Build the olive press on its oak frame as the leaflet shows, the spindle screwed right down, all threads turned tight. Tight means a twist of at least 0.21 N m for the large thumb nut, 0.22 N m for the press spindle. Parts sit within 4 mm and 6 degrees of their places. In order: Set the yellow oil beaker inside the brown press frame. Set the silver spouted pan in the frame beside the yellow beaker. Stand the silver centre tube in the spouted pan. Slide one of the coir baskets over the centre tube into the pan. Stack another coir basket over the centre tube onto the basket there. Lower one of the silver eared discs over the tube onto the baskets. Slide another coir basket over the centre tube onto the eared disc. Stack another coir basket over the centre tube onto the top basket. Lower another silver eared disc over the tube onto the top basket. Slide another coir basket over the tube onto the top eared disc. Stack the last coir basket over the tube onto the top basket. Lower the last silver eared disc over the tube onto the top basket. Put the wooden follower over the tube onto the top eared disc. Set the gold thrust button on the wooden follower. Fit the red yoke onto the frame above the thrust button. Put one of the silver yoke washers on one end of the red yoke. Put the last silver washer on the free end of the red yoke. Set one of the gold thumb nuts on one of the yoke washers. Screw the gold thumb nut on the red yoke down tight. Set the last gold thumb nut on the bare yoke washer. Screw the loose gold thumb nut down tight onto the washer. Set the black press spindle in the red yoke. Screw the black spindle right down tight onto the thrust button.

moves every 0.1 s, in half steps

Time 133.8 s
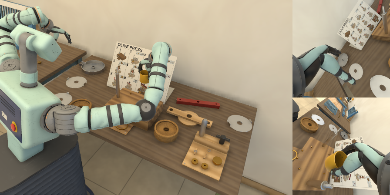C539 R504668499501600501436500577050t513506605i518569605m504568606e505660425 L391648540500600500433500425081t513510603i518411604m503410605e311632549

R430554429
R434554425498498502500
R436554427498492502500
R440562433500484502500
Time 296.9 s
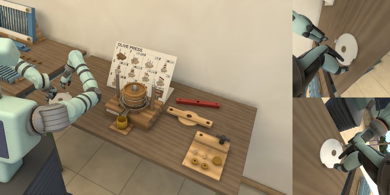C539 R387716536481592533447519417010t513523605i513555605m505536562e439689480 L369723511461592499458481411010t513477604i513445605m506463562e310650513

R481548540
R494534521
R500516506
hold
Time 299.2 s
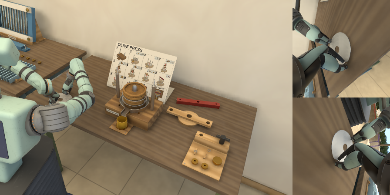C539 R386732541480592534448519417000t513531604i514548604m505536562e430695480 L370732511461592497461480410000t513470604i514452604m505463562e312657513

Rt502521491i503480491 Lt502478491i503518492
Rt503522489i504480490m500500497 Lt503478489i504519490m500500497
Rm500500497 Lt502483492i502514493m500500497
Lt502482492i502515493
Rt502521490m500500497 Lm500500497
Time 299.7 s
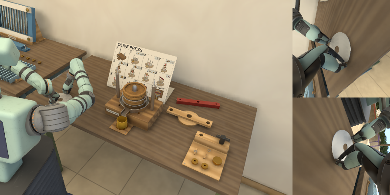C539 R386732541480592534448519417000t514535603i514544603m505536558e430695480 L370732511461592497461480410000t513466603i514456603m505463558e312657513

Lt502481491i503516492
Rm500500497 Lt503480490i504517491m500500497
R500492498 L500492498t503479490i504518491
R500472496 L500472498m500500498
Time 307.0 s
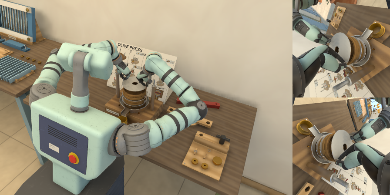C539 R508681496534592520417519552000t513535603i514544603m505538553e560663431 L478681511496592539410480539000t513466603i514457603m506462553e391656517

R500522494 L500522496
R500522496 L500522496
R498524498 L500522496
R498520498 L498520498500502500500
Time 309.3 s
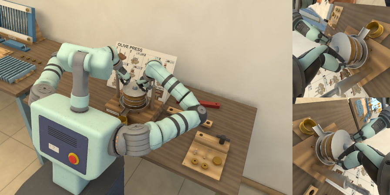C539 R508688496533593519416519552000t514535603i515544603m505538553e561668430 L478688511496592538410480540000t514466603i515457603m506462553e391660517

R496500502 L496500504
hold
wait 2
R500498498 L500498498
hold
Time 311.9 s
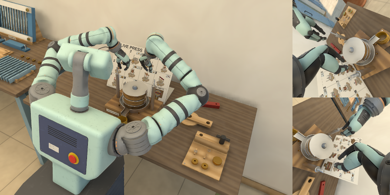C539 R511655498532594510433514573005t513526604i513552605m505536560e558643431 L476661512491595529404484525006t513474604i514448605m506463558e391642514

R568442494503516508500m500500502e514488475 L455428544487470493500i499499500m500500502
R561470485502510506500 L445456565487470493500m500500502
R541504483502506502500m500501501 L442478581488472495500
R521514486502504500500 L441490589488476495500
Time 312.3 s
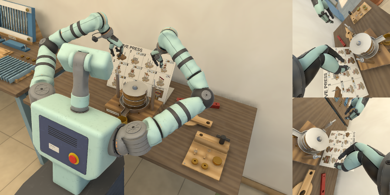C539 R523649496528596509439510579006t513526604i513553605m506536562e562642424 L465651525491598517401490504007t513474604i513447605m506463561e382639512

R507510493 L439492589489478493500m500500501
R498504498 L435490584491480493500
L428484578491482493500m500501501
R498500496 L421478567491482493500
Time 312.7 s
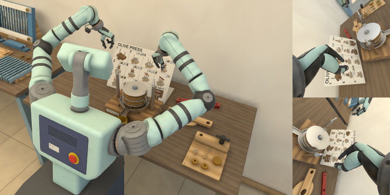C539 R524651495528596509440510579006t513526604i513553605m506537562e563643423 L451649544494600506401495490007t513474604i513447605m506463562e375641511

L416476555491482493500
L425494536494484495500
R500496498 L444516521496488496500
L469520509498494498500
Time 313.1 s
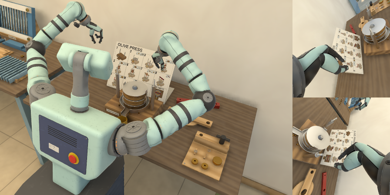C539 R524651495528595509440510579006t513526604i513553605m506537562e563643423 L436649553499600500402499478006t513474604i513447605m506464562e367642509

L490512501
L500504498500500500500
hold
L502498496
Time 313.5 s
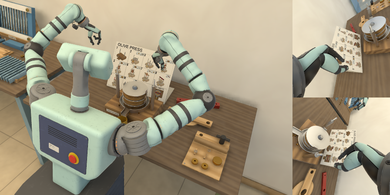C539 R524651495528596509440510579006t513526604i513553605m506537562e563643423 L434651554500600500403499478006t513474604i513447605m506464562e365643508

hold
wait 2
Rt500497501i500504501m500500502
Rt499487502i500514502m499500514
Rt500475501i502524501m498515532
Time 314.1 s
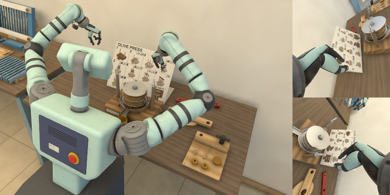C539 R524651495528595509440510579012t513522605i513558607m505536566e563643423 L434651554499600500403499478006t513474604i513447605m506464562e365643508

Rt500469499i505528499m497543539
Rt501475497i505521497m501551527
Ri505513497m502532511
Rt500494498m502518500
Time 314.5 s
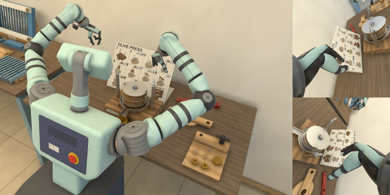C539 R524651495528595509440510579079t513492604i518585606m505582606e563643423 L434651554499600500403499478006t513474604i513447605m506464562e365643508

hold
Rm500506500
hold
Rm500501500
Rt500505501i500498500m500498500
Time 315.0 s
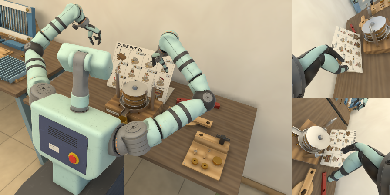C539 R524651495528595509440510579081t513490603i520588605m505590605e563643423 L434651554499600500403499478006t513474604i513447605m506464562e365643508

R512496497500504502500t500510502i500495501m500492500
R526494496500508502500t500509501i500496500m500489500
R540514495498518504500i501499499m500495500
R550540496499528508500i501502499m500496500
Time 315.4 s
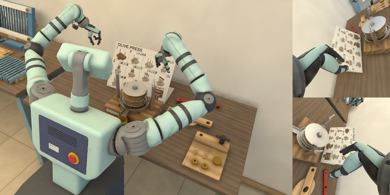C539 R529652495527596507446509584068t513499605i519579607m505581605e564644420 L434651554500600500403499478006t513474604i513447605m506464562e365643508

R554558498499534508500i501503498
R554564496499534508500t500502500i500507498m500499500
R552566496501534508500t500510501i500503499m500496500
R548566496501534508500t499500500i500504498m500499500
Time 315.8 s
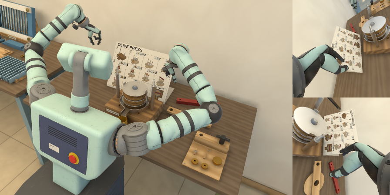C539 R540667495521598500468507595065t513502605i520581607m505579605e569651413 L434651554499600500403499478006t513474604i513447605m506464562e365643508

R548566496501534508500t500498500i500502499
R550564496501534510500
R550564496503534510500i500503498
R550566496503534508500i500503498
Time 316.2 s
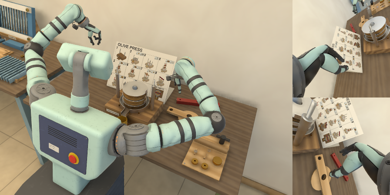C539 R551682494513599496494505600065t513501605i520579607m505578605e572658406 L434651554499600500403499478006t513474604i513447605m506464562e365643508

R550566496503534508500i500503498
R550566496505534508500t500507501i500505499m500497500e505538484
R548568496505534508500t501518500i500499500m500491499
R548568496504534506500t501528497i500493501m500487498
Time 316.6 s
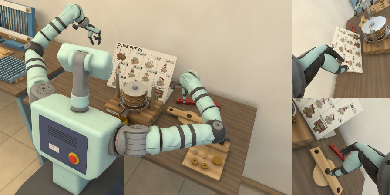C539 R562697494505600496520503598058t513507605i519581607m505575605e573665401 L434651554499600500403499478006t513474604i513447605m506464562e365643508

R546568494504534506500t500493499i501503499m500504500
R540570495507534507500i501501498
R530566496506526503500
R522558496504516502500
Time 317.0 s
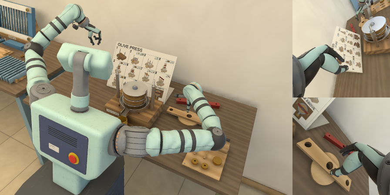C539 R571713493500600499542500591063t513503605i520579606m505578605e573672398 L435651554499600500403499478006t513474604i513447605m506464562e365643508

R512538497
R504516498500502500500
R498504498
hold
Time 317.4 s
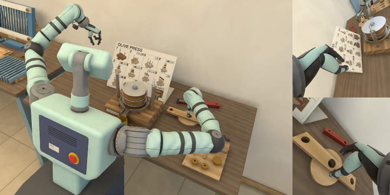C539 R572719493500600500545500589066t513500604i520579605m505579605e573675398 L435651554499600500403499478006t513474604i513447605m506464562e365643508

hold
hold
R500518500
R498538500t500503500i500497500m500497500
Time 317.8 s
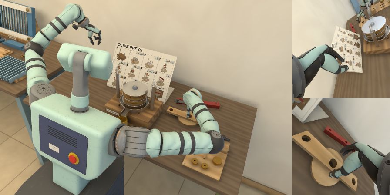C539 R572722493500600500545500589066t513500604i520579605m505579605e573676398 L434651554499600500403499478006t513474604i513447605m506464562e365643508

R498542500t500506500i500495500m500495500
R500536498i500495500m500495500
R500520498t500505500i500495500m500495500
Rt500505500i500495500m500495500
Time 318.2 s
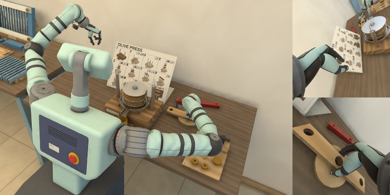C539 R572729493500600500545500589054t513506604i520572605m505573605e572680398 L435651554499600500403499478006t513474604i513447605m506464562e365643508

Rt500505500i500498500m500498500
Rt500515499i499493500m500493499
Rt500503500i500496500m500496500
Rt500498500i500495500m500495500
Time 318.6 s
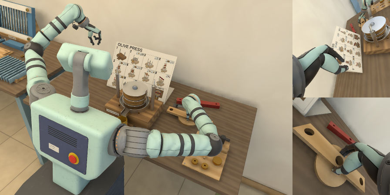C539 R572729493500600500545500589044t513512604i520568605m505568605e572680398 L434651554499600500403499478006t513474604i513447605m506464562e365643508

Rt500509499i500495500
Rt502526494i499489498m500490497
Rt504540486i498483496m500484495
Ri498482496m500483495
Rt504538485i498480495m499481494
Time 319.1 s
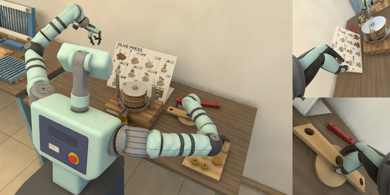C539 R572729493500600500545500589040t513515604i520567605m505567605e572680398 L435651554499600500403499478006t513474604i513447605m506464562e365643508

R498496498
hold
hold
R500470498
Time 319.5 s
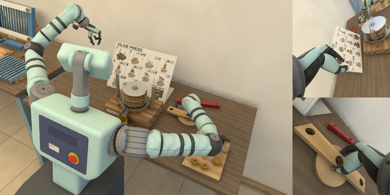C539 R572729493500600500545500589040t513515604i519567605m504567605e572680398 L435651554499600500403499478006t513474604i513447605m506464562e365643508

R498440498
R490414501
R482396503
R471392508
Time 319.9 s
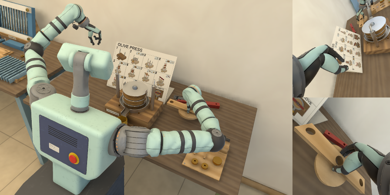C539 R571713494500600500545500589040t514515604i519567605m504567605e573672399 L435651554499600500403499478006t513474604i513447605m506464562e365643508

R457398514500498500500
R445404519t502537485
R438410523
R434412524500498500500
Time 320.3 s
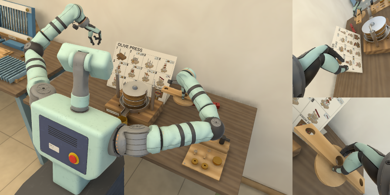C539 R560692498500600500544500590040t513515604i519567605m504567605e572663407 L435651554499600500403499478006t513474604i513447605m506464562e365643508

R434412522
R433414520
R433414518
R431416516
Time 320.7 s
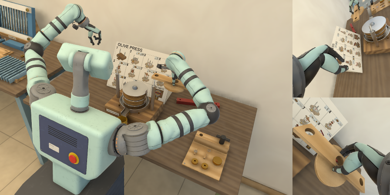C539 R545674503500600500544500590040t513515604i519567605m504567605e567653418 L434651554499600500403499478006t513474604i513447605m506464562e365643508

R427420514
R421426511
R414432507502502500500
R408444502
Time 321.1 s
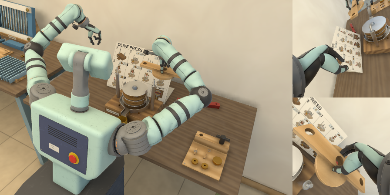C539 R528658506500600500544500590040t512515604i519567605m504567605e559641428 L434651554499600500403499478006t513474604i513447605m506464562e365643508

R401458496
R397474490500502500500
R395488487
R401508486
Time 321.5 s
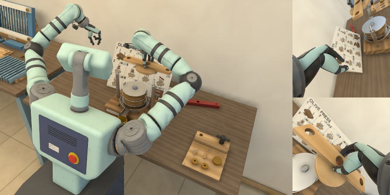C539 R505653506501600500546500589040t512515604i519567605m504567605e548630436 L434651554499600500403499478006t513474604i513447605m506464562e365643508

R412526485e459496535
R447542488
R479552494
R498552496
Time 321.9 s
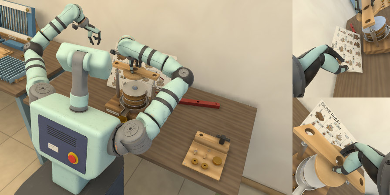C539 R492662504501600500546499589040t512515604i519567605m504567605e543631441 L434651554500600500403500478006t513474604i513447605m506464562e365643508

R502546496
R502530496
R500512496
R500500496
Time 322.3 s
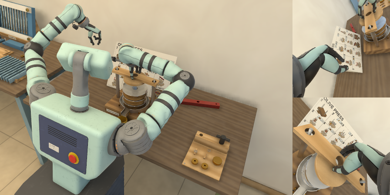C539 R492670504500600500546500589040t512515604i519567605m504567605e544635442 L434651554499600500403499478006t513474604i513447605m506464562e365643508

hold
R502496498
hold
hold
R500496496
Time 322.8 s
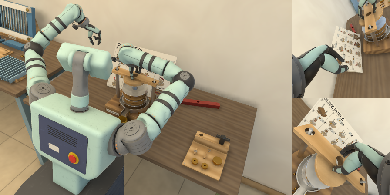C539 R492670504500600500546500589040t512515604i519567605m504567605e544636442 L434651554499600500403499478006t513474604i513447605m506464562e365643508

hold
R502500496
R502504496
R502508498
R502508498
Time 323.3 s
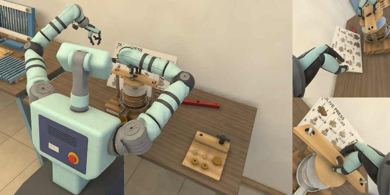C539 R492672504500600500546500589040t512515604i519567605m504567605e544637442 L434651554499600500403499478006t513474604i513447605m506464562e365643508

R500506496
R500504496500502500500
R500504496
R502504498
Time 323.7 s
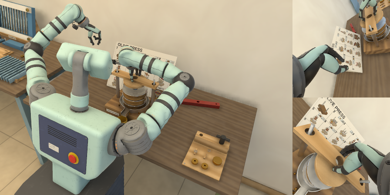C539 R492674504500600500546500589040t512515604i519567605m504567605e544637443 L434651554500600500403499478006t513474604i513447605m506464562e365643508

hold
R502498496
hold
R500496496
hold
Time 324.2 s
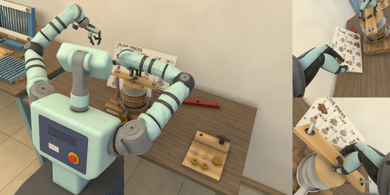C539 R492675504500600500546500589040t512515604i519567605m504567605e545638443 L434651554499600500403499478006t513474604i513447605m506464562e365643508

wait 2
R500498498
R500504496500498502500
R500508496
R502506496
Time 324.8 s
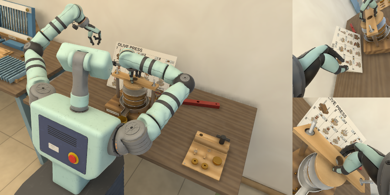C539 R492677504500600500546500589040t512515604i519567605m504567605e545639443 L434651554500600500403499478006t513474604i513447605m506464562e365643508

R502504496
R500504498
R500506498e500518506
R502506496
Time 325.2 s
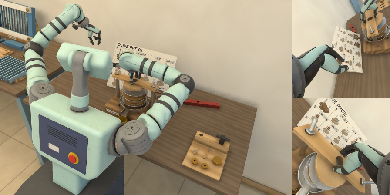C539 R492679504500600500545500589040t512515604i519567605m504567605e545641443 L434651554500600500403499478006t513474604i513447605m506464562e365643508

R502506496
R500506496
R500506496
R502504498
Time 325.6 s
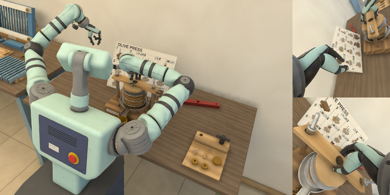C539 R492681504500600500546500589040t512515604i519567605m504567605e546643444 L434651554499600500403499478006t513474604i513447605m506464562e365643508

R502504498
R500506496
R500506496
R500506496
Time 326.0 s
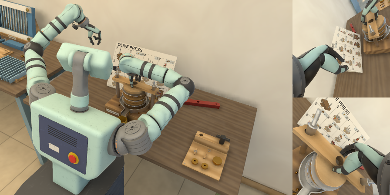C539 R492683504500600500546500589040t512515604i519567605m504567605e546644444 L434651554499600500403499478006t513474604i513447605m506464562e365643508

R502504496
R502500498
hold
R500498496
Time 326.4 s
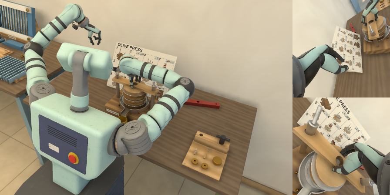C539 R492684504500600500546500589040t512515604i519567605m504567605e546645444 L434651554500600500403499478006t513474604i513447605m506464562e365643508

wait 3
Rt501520496i500490499m500490498
Rt500501500i500499500m500499500
Rt500499500i500501500m500501500
Rt500499500i500502500m500501500
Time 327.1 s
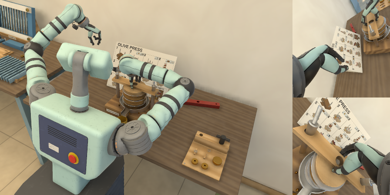C539 R492684504500600500546500589044t512512604i519569605m504569605e546645444 L434651554499600500403499478006t513474604i513447605m506464562e365643508

Rt500499500i500502500m500502500
Rt500498500i500502500m500502500
Rt500489499i500508500m500509500
Rt500491500m501508500
Rt501494500i500504500m501507500
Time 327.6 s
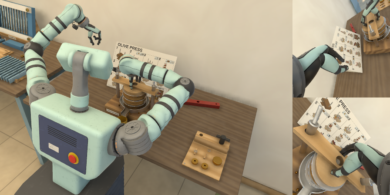C539 R492684504500600500545500589059t512505604i519576605m504576605e546645444 L434651554500600500403499478006t513474604i513447605m506464562e365643508

Ri501499500
R502482496t500501500m500501500
R503454492t500501500
R512434473t500499500i500501500
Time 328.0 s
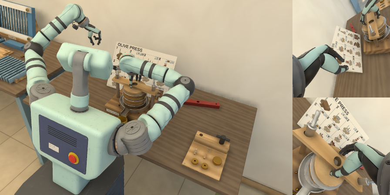C539 R493680504499600500546500589061t513504604i520575605m505578605e546642443 L434651554499600500403499478006t513474604i513447605m506464562e365643508

R523428444m500499500
R538436423m500498500
R549448412i500501500e546472430
R557462409498502500500
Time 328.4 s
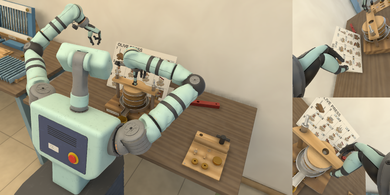C539 R500667489500600501545499589061t513503604i520576605m505577605e554632430 L434651554500600500403500478006t513474604i513447605m506464562e365643508

R565472412
R574480418
R582486423
R589494431
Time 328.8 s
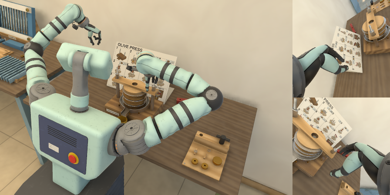C539 R515663471499600501546500589061t513503604i520576605m505577605e565632407 L434651554500600500403500478006t513474604i513447605m506464562e365643508

R595502436498502500500
R598508442
R598512446
R596516448
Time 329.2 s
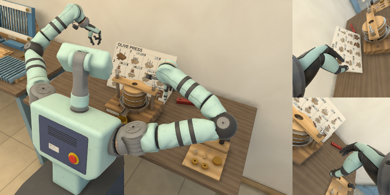C539 R536665459499600500547500588061t513503604i520576605m505577605e569637379 L435651554500600500403499478006t513474604i513447605m506464562e365643508

R594520450
R594524448
R592526446
R590530444500500498500
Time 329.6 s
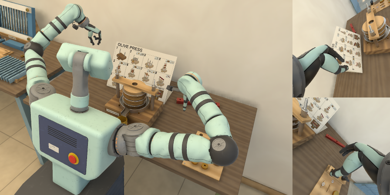C539 R557671447499600500547501588061t513503604i520576605m505577605e561636353 L435651554500600500403499478006t513474604i513447605m506464562e365643508

R586534443
R583538441
R579544439
R573550438e475506470
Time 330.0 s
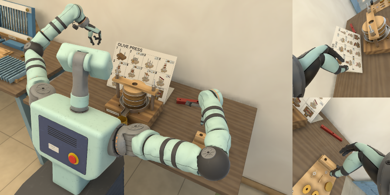C539 R576680435499600500547500588061t513503604i520576605m505577605e550633341 L435651554499600500403499478006t513474604i513447605m506464562e365643508

R569558440
R562566445
R554574447
R544584454
